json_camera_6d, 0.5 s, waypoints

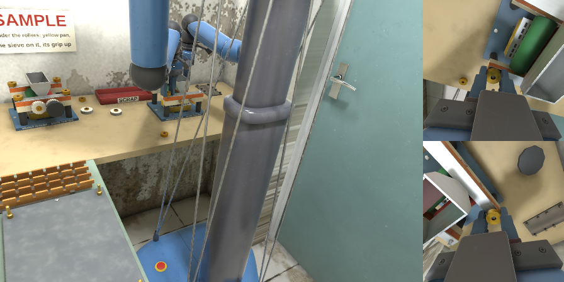R -109 -274 1317, -12 85 51, -9 -52 85, 27. L -167 -187 1158, -12 85 51, 74 -27 62, 26. Base. Camera 572, 12 -85 -51
{"right": {"position": [-0.109, -0.274, 1.317], "rotation": [-0.988, -0.061, -0.140, -0.087, -0.524, 0.847], "gripper": 0.027}, "left": {"position": [-0.167, -0.187, 1.158], "rotation": [-0.661, -0.456, 0.596, 0.740, -0.267, 0.617], "gripper": 0.026}, "base": [0.000, 0.000, 0.000]}

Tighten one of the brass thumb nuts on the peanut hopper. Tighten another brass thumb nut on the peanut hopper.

{"right": {"position": [-0.109, -0.274, 1.317], "rotation": [-0.547, -0.491, 0.678, 0.828, -0.196, 0.525], "gripper": 0.019}, "left": {"position": [-0.168, -0.186, 1.159], "rotation": [0.384, -0.435, 0.814, 0.915, 0.297, -0.273], "gripper": 0.016}, "base": [0.000, 0.000, 0.000]}
